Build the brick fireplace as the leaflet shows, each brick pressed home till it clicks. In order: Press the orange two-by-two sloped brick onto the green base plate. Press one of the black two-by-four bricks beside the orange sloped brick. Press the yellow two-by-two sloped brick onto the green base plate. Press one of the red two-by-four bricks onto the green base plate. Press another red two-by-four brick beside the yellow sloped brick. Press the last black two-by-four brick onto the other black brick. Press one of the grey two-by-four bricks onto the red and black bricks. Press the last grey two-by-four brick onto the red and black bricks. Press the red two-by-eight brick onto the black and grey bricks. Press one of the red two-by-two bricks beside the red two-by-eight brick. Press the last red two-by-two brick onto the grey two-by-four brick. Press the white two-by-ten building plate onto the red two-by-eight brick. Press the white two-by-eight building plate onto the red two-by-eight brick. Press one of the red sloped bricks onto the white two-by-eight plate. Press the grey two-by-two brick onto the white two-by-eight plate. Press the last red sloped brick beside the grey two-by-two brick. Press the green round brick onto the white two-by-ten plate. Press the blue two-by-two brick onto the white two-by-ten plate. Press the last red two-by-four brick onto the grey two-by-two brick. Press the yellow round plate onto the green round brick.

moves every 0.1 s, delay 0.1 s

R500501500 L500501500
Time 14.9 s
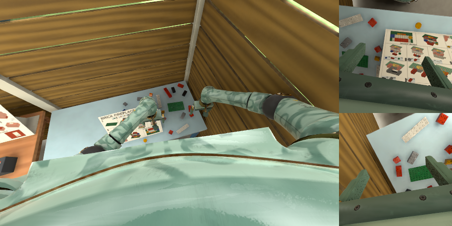C564 R551682340501600499401500485110e591585298 L474671316500600500401500486110e431608258 E492564

L498501500
L493502501501501500500e491498502
L484504503502502500500e480496504
L472505505502503500500e468492506
L459506505502504500500e457487507
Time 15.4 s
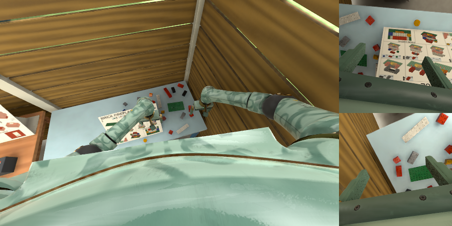C564 R551682340500600499401500485110e591585298 L469672317500600502401500488110e427607259 E492564

L450506502502504500500e448481506
L442505497e444475504
L437503493499501500500e444470501
L434501489498499500500e447467498
L437499486498497500500e452466495
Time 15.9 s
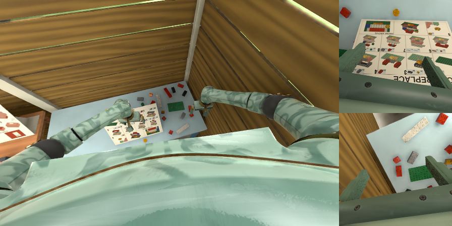C564 R551682340501600499401500485110e591585298 L435674315500600503400500492110e394592261 E492564

L445497485498496500500e461468492
L456496486498496500500e471474492
L470497489498496500500e481481493
L485499494e490490496
L495500498
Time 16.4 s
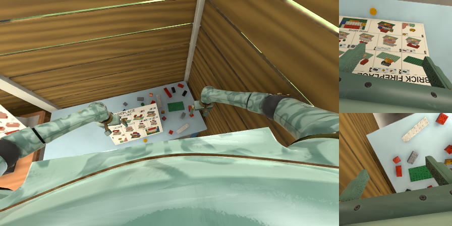C564 R551682340501600499401501485110e591585298 L415672309500600500401500485110e381581257 E492564

L499500500500500500500
hold
hold
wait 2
L501502499
hold
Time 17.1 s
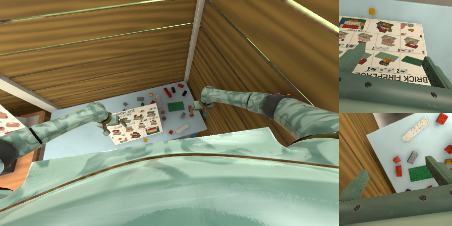C564 R551682340501600499401500485110e591585298 L414672309500600500401500485110e380580257 E492564

L500502500
hold
hold
R495492508500506500500
R489482517501512501500
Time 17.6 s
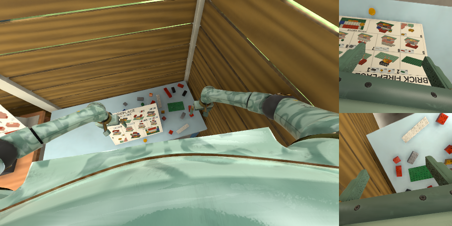C564 R551682340501600499401500485110e591585298 L414672309500600500401500485110e380580257 E492564

R485475523501516501500
R484474525500518500500
R485476524499517500500
R488480519500513500500
R494489510500507500500
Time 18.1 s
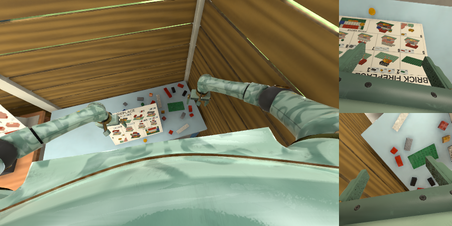C564 R544669352500600500401500514110e586581304 L414672309500600500401500485110e381580257 E492564

R498497503
R500501500
hold
hold
hold
R500502499
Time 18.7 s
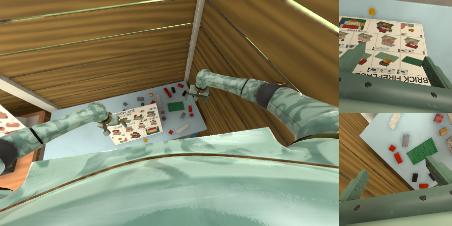C564 R542666355500600500402500520110e585580305 L414672309500600500401500485110e381580257 E492564

hold
hold
hold
B501501503
B504503512
R500501500 B507505524
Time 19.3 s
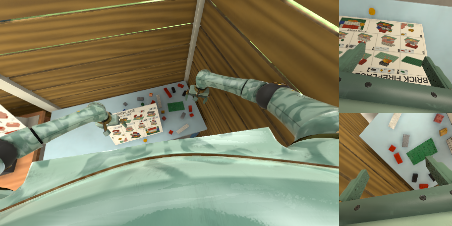C564 R542667355500600500402500520110e583580306 L414672309500600500401500485110e380580257 E492564

B511508537
B514511548
B517514558
B519516565
B521517570
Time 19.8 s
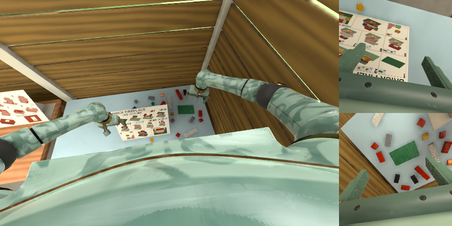C564 R542667355500600500402500520110e584580305 L414672309500600500401500485110e380580257 E492564

L500501499 B522518575
B522518577
B521518575
B521517571
B519516566
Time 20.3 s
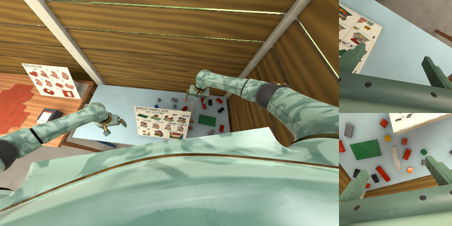C564 R542667354500600500402500520110e585580305 L414672309500600500401500485110e380580256 E492564

B517514559
R501501499 B515512549
B512509538
B508506526
B504503513
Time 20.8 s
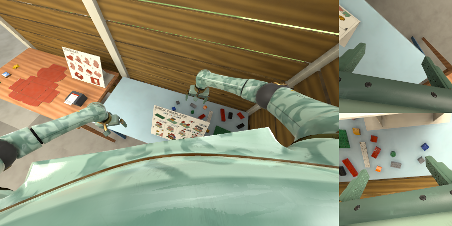C564 R542667354500600500402500520110e584580306 L415672309500600500401500485110e381580256 E492564

hold
hold
hold
hold
hold
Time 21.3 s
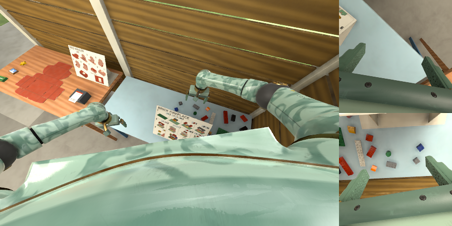C564 R542667355500600500402500520110e584580306 L414672309500600500401500485110e380580257 E492564

hold
hold
hold
hold
hold
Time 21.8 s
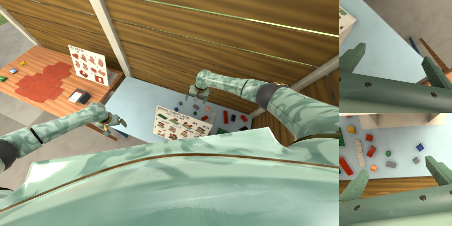C564 R542667355500600500402500520110e585580305 L414672309500600500401500485110e380580257 E492564

hold
Re503502501 Le498502499
hold
Re505504501 Le496503499
R500499500
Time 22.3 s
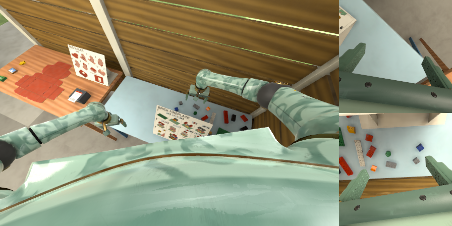C564 R542666354500600500402500520110e585579305 L414671309500600500401500485110e380579257 E492564

Re505505501 Le496504499
Re505506501 L500500500e495505499
Re506507501 Le495506499
Re505506502 Le495505499
Re506507502 Le495506499
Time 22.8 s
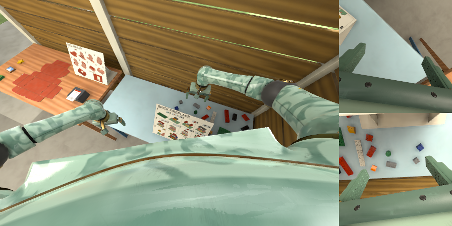C564 R542660355500600500402500520110e588577306 L414665309500600500401500485110e378577256 E492564

Re506508502 L500500500e495507499
Re506508502 Le495508499
Re506508502 Le495508499
Re506509502 Le494508499
Re506509502 Le494509499
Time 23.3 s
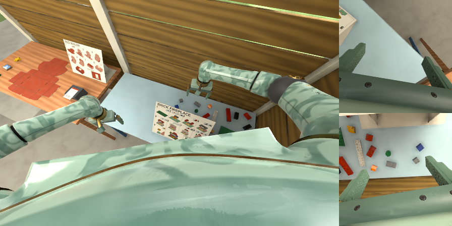C564 R542652354500600500402500520110e591574306 L414657309500600500401500485110e375573256 E492564

Re506510502 Le495510499
Re506510502 Le494510499
R500500500e506510503 Le494510499
Re506511503 Le494511500
Re506511503 Le494511500
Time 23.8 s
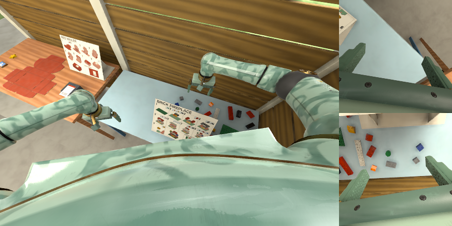C564 R542642354500600500402500520110e595569307 L414647309500600500401500485110e372568255 E492564

Re505511503 Le495511500
Re505510503 Le495510500
Re505511503 Le495511500
R500501499e505511503 Le495512500
Re504511503 Le496512500
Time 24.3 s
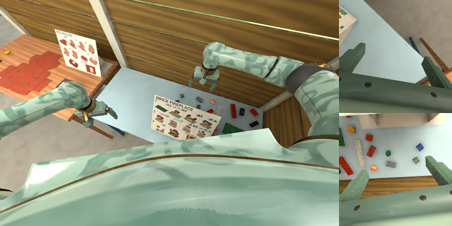C564 R542630354500600500402500520110e598563308 L414635308500600500401500485110e369563254 E492564

Re504510503 Le496511500
Re504510503 Le496511500
Re503510503 L500501499e496511500
Re503509503 Le496511501
Re503509504 Le497511501
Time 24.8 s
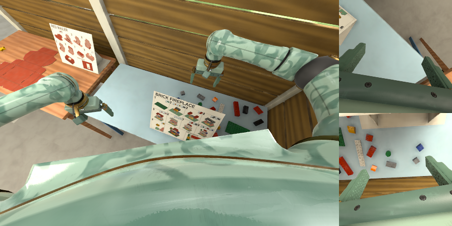C564 R543619352500600500402500520110e600558308 L415624307500600500401500485110e367558253 E492564

Re503509504 Le497511502
Re503510504 Le497511502
Re503511504 Le497512502
Re503510504 Le497513502
R500501499e502510504 Le497513502
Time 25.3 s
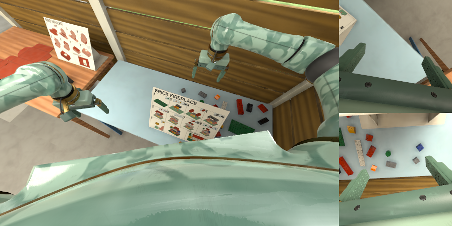C564 R543607351500600500402500520110e602552309 L415613305500600500401500485110e366553252 E492564

Re502510504 Le497512502
Re502509504 Le497511503
Re502509504 Le498512503
Re501509504 Le498512503
Re501508504 Le498511503
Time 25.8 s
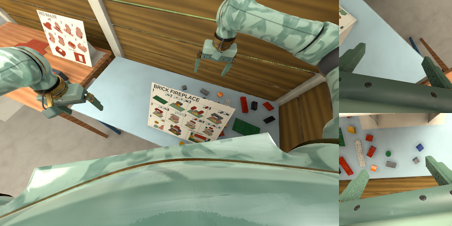C564 R543595348500600500402500520110e604546309 L415600303500600500401500485110e365548251 E492564

Re501508504 Le498510503
Re501508504 Le498510503
Re501508504 Le498511504
Re501508504 Le498511504
R500502499e501508504 L500502499e498511504
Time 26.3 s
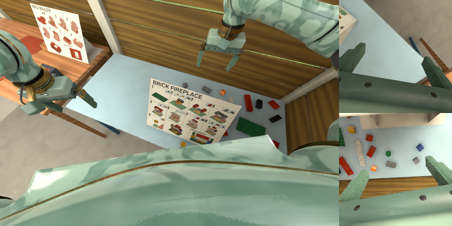C564 R544585346500600500402500520110e605540308 L416591300500600500401500485110e364544250 E492564

Re501508504 Le498512504
Re500508504 Le499511505
Re500506504 Le499509505
Re500505503 Le499508504
Re500505503 Le499507504
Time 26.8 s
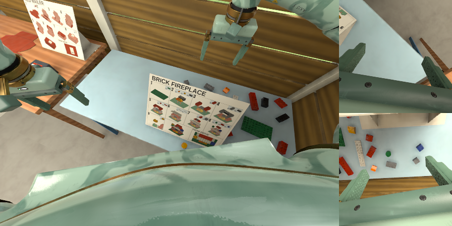C564 R544575342500600500402500520110e606534307 L416580297500600500401500485110e364539248 E492564

hold
Re500504502 Le500506503
Re500504502 Le500506503
R500503500e500505502 L501503500e500506503
R500502500e500502502 Le500504502
